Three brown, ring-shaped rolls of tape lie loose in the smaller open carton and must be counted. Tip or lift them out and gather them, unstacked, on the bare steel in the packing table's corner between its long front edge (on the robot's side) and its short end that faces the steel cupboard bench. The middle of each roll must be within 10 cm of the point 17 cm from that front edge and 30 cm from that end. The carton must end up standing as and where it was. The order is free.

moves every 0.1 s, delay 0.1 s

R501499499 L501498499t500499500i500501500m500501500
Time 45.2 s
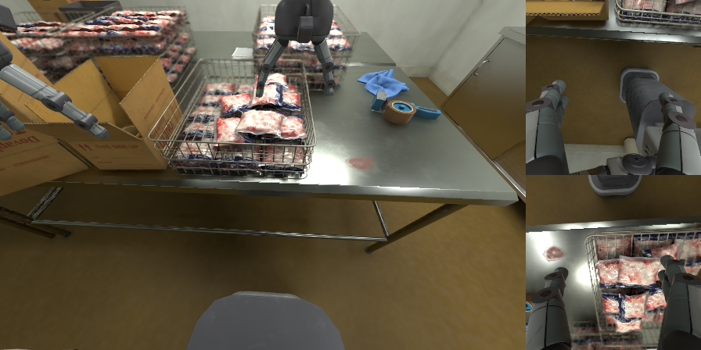C553 R515547343500600500400500505126t500425646i512574647m488574647e591506286 L416542304500600500600500495126t500575645i512426647m488426647e356526247

L498499505t500494500i500506500m500506500
L494500514t500488500i500512500m500512500
L487502526502498501500t500488500i500511500m500511500
L482503537504497502500t500490500i500511500m500511500
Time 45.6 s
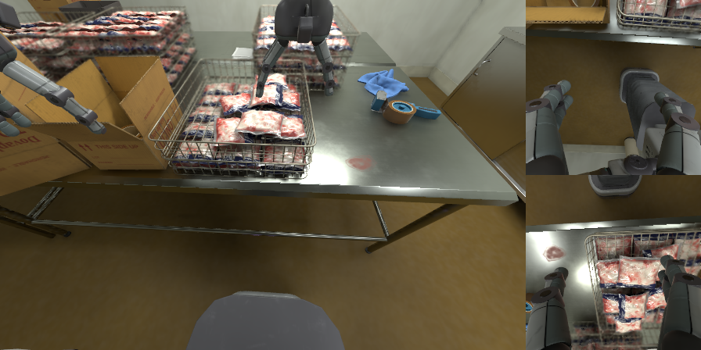C553 R515547343500600500400500505126t500425646i512574647m488574647e591506286 L413542310500600500600500495110t500564646i512437647m488437647e356526248

L478503545506495503500t500493500i500511500m500511500
R501498498 L476503551508494503500t500495500i500511500m500511500
L475504551509493504500t500495500i500511500m500511500
L475504552509493504500t500494500i500511500m500511500
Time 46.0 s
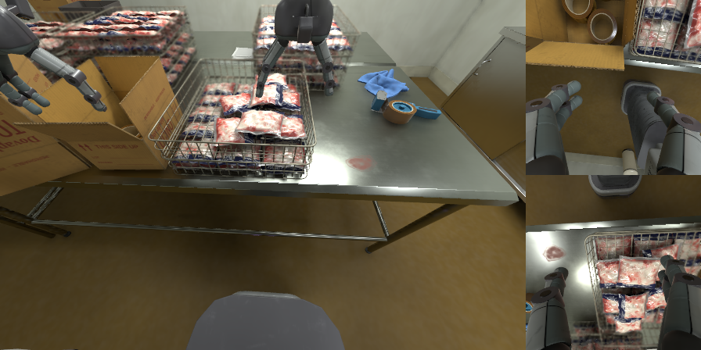C553 R515547343500600500400500505126t500425646i512574647m488574647e591506286 L403545330496599509600504504089t500556646i512450647m488450647e358524253

L475504553509492504500t500493500i500511500m500511500
L475503552509493504500t500492500i500511500m500511500
L475504552509493504500t500491500i500512500m500512500
L475504552509493504500t500491500i500512500m500512500
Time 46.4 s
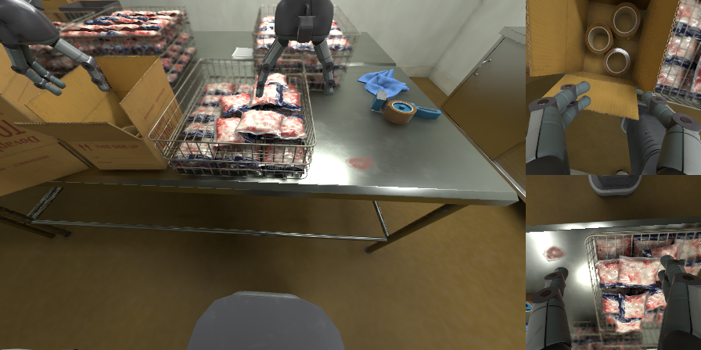C553 R515547343500600500400500505126t500425646i512574647m488574647e591506286 L392547352489598519599508514067t500547646i512463647m488463647e362521260

L478503546508494503500t500491500i500512500m500512500e514492520
L483501537505497502500t500491500i500506500m500506500
L487500527503498501500t500489500i500505500m500505500
L492500518t500488500
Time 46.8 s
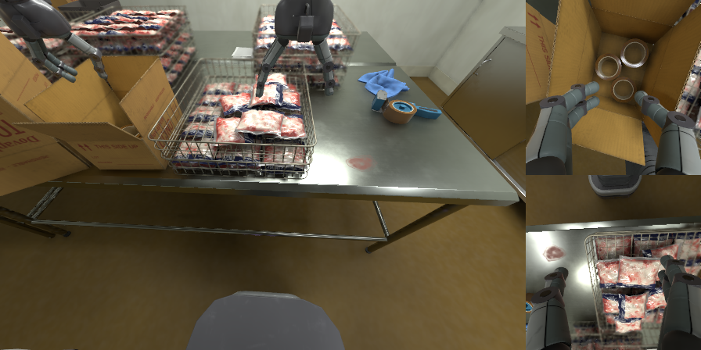C553 R515547343500600500400500505126t500425646i512574647m488574647e591505286 L384548369485596525597510521046t500536646i512473647m488473647e367518267

L496499509502500501500t500497499i500504499m500504499
L499498503t500491497i500509498m500509498
Lt500498500i500501500m500501500
Lt500492499i500503499m500503499
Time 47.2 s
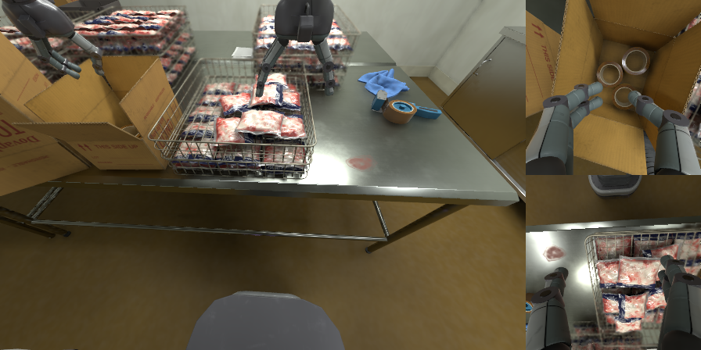C553 R515547343500600500400500505126t500425646i512574647m488574647e591505286 L383549371485595526597510521030t500527644i512479646m488479646e368518268

Lt500499501i500496501m500496501
hold
hold
L502496497
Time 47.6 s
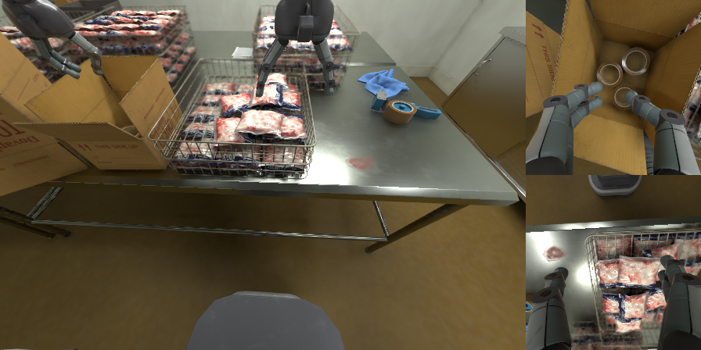C553 R515547343500600500400500505126t500425646i512574647m488574647e591505286 L383549372485595526597510521032t500525645i512476647m488476647e368518268

hold
hold
hold
L507507501496502499500
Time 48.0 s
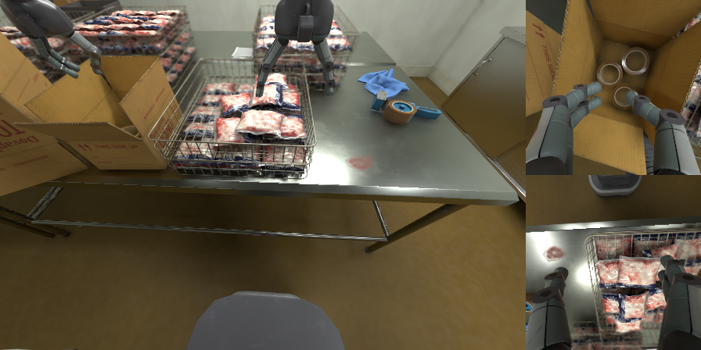C553 R515547343500600500400500505126t500425646i512574647m488574647e591505286 L383548371485595526597510521033t500526645i512476647m488476647e368518268

L512518504491506498500
L512533508482511496500
L507545510476515495500
L501555509478514495500
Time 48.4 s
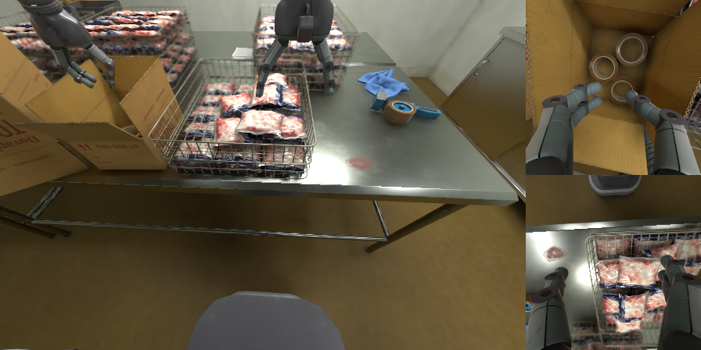C553 R515547343500600500400500505126t500425646i512574647m488574647e591506286 L387561374492599506600508505033t500526645i512476647m488476647e376521279

L497561507484510496500
L494561504492505498500e510525518
L495560503e504524511
L496547501e501518507
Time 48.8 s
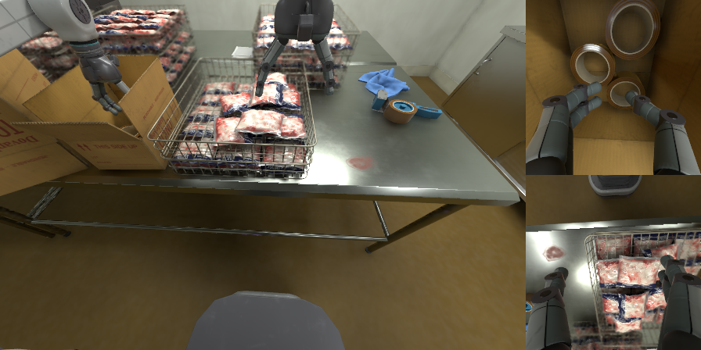C553 R515547342500600500400500505126t500425646i512574647m488574647e591505285 L385586376495599491600504495033t500526645i512476647m488476647e380530287

L498537501
L500524500
L501515499
L501505499
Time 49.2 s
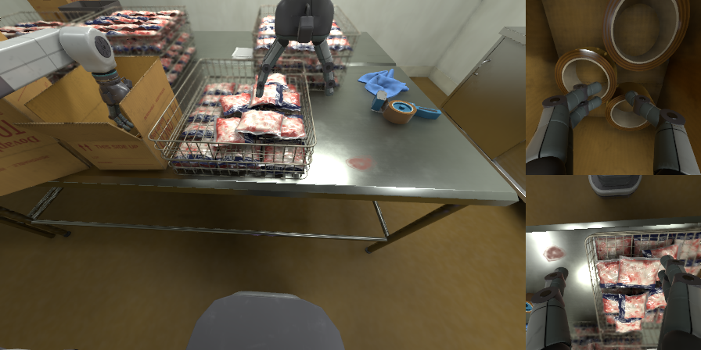C553 R515547343500600500400500505126t500425646i512574647m488574647e592505285 L384599377495599491600504495033t500526645i512476647m488476647e379534288

hold
L501498498
hold
Rt500503500i500498500m500498500 L501499498t500497500i500503500m500503500
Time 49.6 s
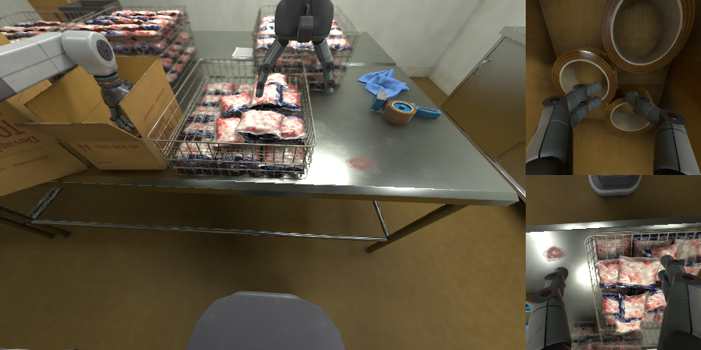C553 R515547343500600500400500505126t500425646i512574647m488574647e591505286 L384599377495600491600504495033t500526645i512476647m488476647e379535288

Rt500503501i500498501m500498501 L500505499t500495500i500505500m500505500
R501498499t500511504i500492503m500492503 L498513498t500495500i500505500m500505500
Rt500502500i500499500m500499500 L498518498t500495500i500505500m500505500
Rt500507501i500495501m500495501 L499519498501500500500t500495500i500505500m500505500
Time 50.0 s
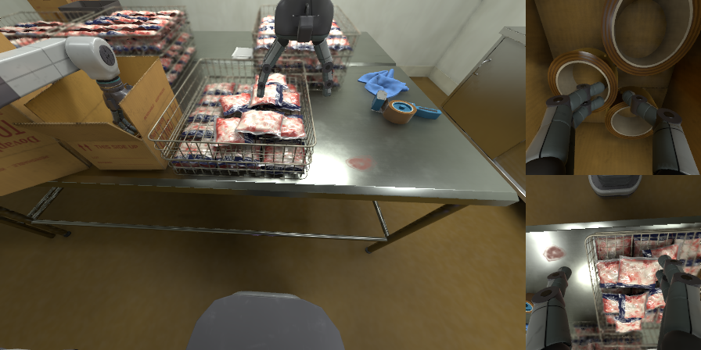C553 R515547343500600500400500505119t500432648i512569648m488569648e591505286 L383604377495600491600504495023t500520645i512481647m488481647e379537288

Rt500513502i500490502m500490502 L501515499t500495500i500505500m500505500
R502498498t500497498i500502498m500502498 L501508499t500495500i500505500m500501500
Rt500498499i500501499m500501499 L502502499t500495500i500505500
Rt500490497i500506498m500506498 Lt500501500i500506500
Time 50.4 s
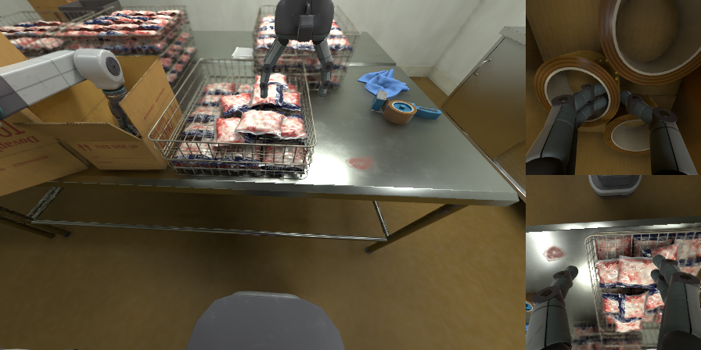C553 R515547343500600500400500505115t500434647i512567648m488567648e592505285 L383609377495600492600504495014t500515646i512486647m488483647e378539288

Ri500503499m500503499 L501499498t500496499i500504499m500505499
Lt500488495i500510496m500512496
Lt500479490i500515493m500517493
Lt500479489i500515492m500517493
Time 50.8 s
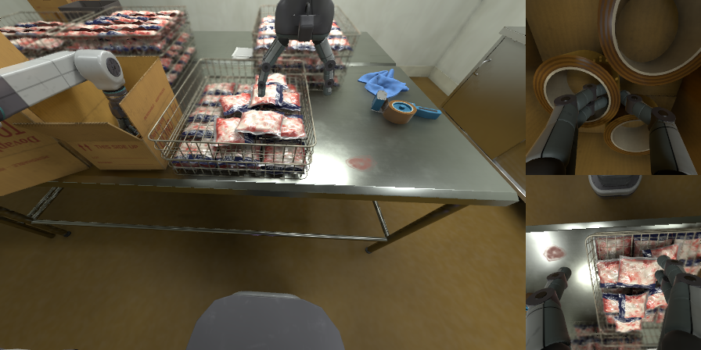C553 R515547343500600500400500505123t500429646i512569647m488569647e591505286 L383609377495600492600504495011t500514645i512488647m488485646e378539288

Lt500478489i500516492m500517493
Li500517492
hold
L501496498
L501488498
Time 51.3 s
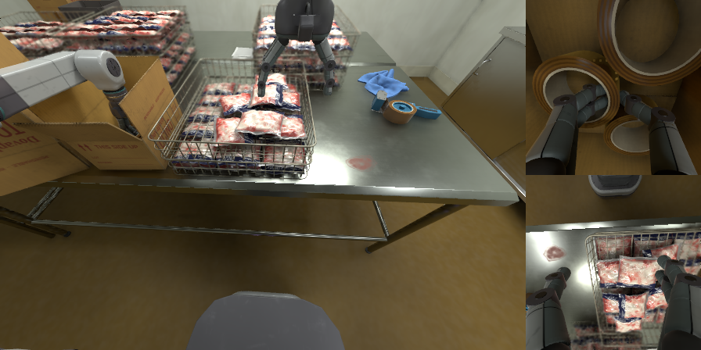C553 R515547343500600500400500505124t500429646i512569647m488569647e591505285 L383609377495600492600504495010t500513645i512487646m488485646e378539288

L501476498
L501461499
L502448499
L504437498
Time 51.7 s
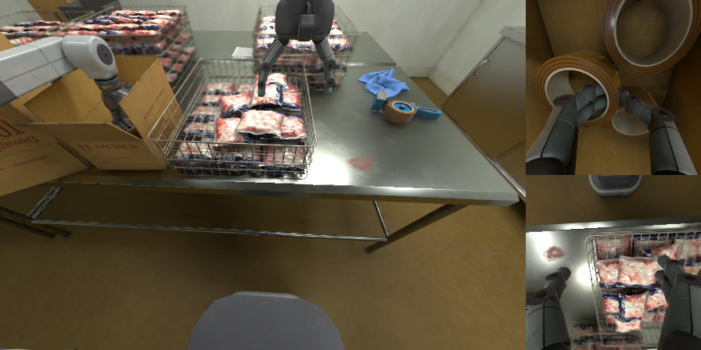C553 R515547343500600500400500505124t500429646i512569647m488569647e592505285 L383596377496600492600504495010t500513645i512487646m488485646e378534287

L506433496
L508430494500499501500
L510433494499496501500e518474504
L516434493499487500500
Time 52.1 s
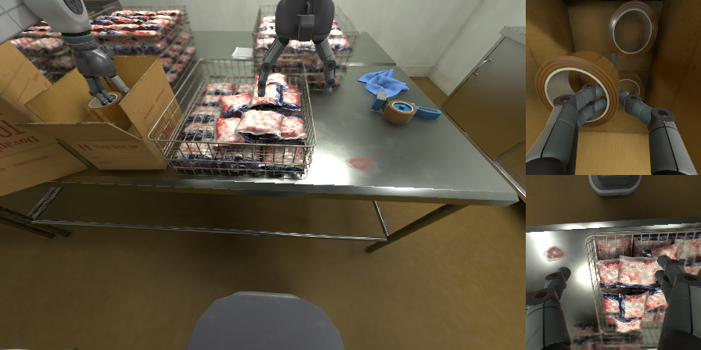C553 R515547343500600500400500505124t500429646i512569647m488569647e592505286 L386570376495600492600504497010t500513645i512487646m488485646e382524287

L523437493499476499500
L529448492499466499500
R500498499 L534459493499462499500
R498494501501499500500 L539468493499460499500
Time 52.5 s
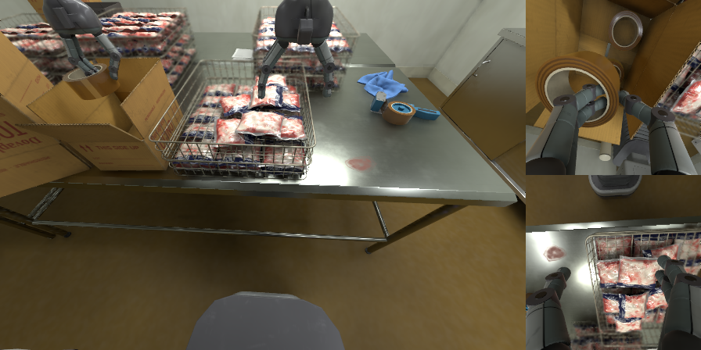C553 R515548343500600500400500505124t500429646i512569647m488569647e591506286 L397548374501599490592503539010t500513645i512487646m488485646e389517289

R495490502502497501500 L543474493498459499500
R492485503503493502500 L547479493497458499500
R490482504505489502500 L549485493495458500500
R489480505507485502500 L550490493494459500500e518497508
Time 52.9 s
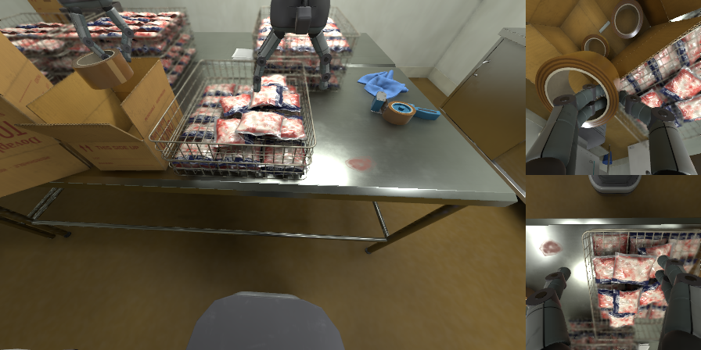C553 R512543345498600504400498496124t500429646i512569647m488569647e589505286 L415540372509599489556505583010t500513645i512487646m488485646e393514290

R488480505508482503500 L550494493494459499500e515496506
R488481505508481504500 L550496494494459499500
R488479505508481504500 L550496494494459500500
R487481505508482504500e495499501 L550498493492460500500
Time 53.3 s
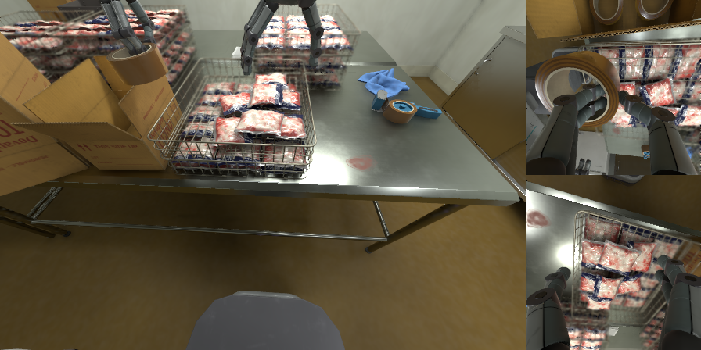C553 R506534347491599513405496470124t500429646i512570647m488570647e587504286 L435538369516598488501512599010t500513645i512487646m488485646e398511291

R487482506509481504500 L551499493491459500500
R485482506509481504500 L553499494490459500500
R485485506509481503500 L553499493490461500500
R483486507508481503500 L554498493492467500500
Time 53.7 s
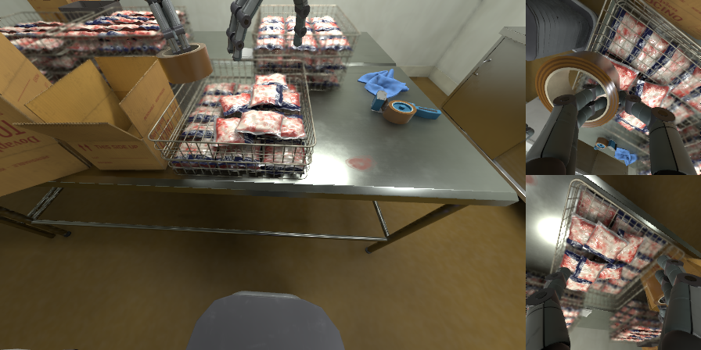C553 R499528351482596522416496445124t500429646i512570647m488570647e585504287 L457538367523596486449524582010t500513645i512487646m488485646e404510294

R482489507508482503500 L553498493494475500500
R481495506507486503500e491504505 L542498494497485499500
R482500505505489503500 L531498495498493499500
R484503503503493502500 L516498497
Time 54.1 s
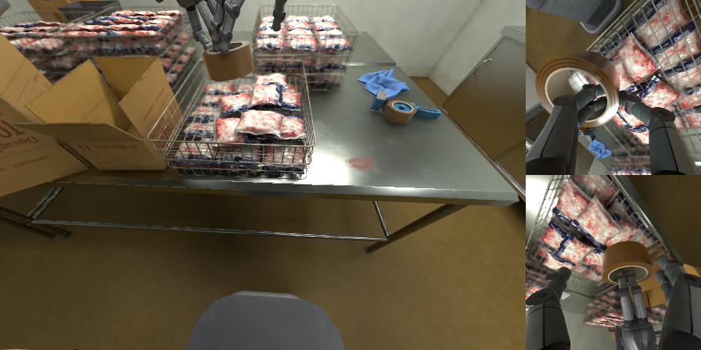C553 R491525354473593525430499428124t500429646i512570647m488570647e582506289 L474538366527595487430529566010t500513645i512487646m488485646e410510296

R489505501502497501500
R495503500
L500498498
hold
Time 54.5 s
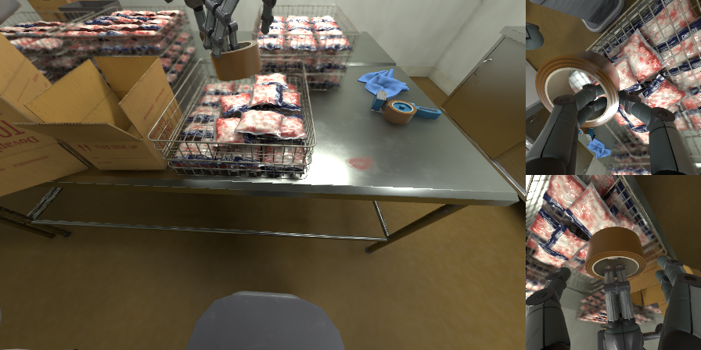C553 R488527355472592526432500426124t500429646i512570647m488570647e581507290 L476538365527595486430529565010t500513645i512487646m488485646e411510296

hold
hold
hold
R501498498
R501498497 L499499498
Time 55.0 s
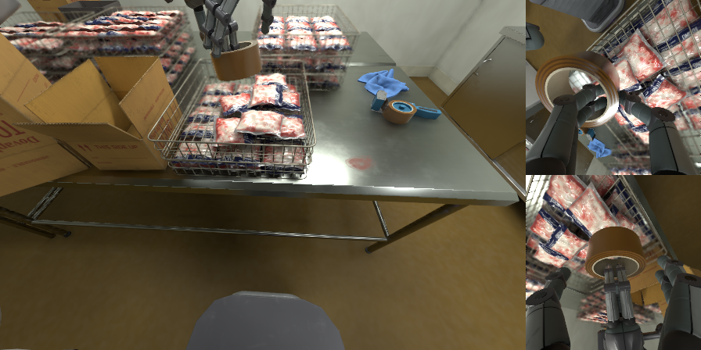C553 R488527355472592526432500426124t500429646i512570647m488570647e581507290 L476538365527595486430529565010t500513645i512487646m488485646e411510296

hold
L500498498
hold
hold
R497507502499499499500t500506500i500496500m500496500 Lt500480490i500519491
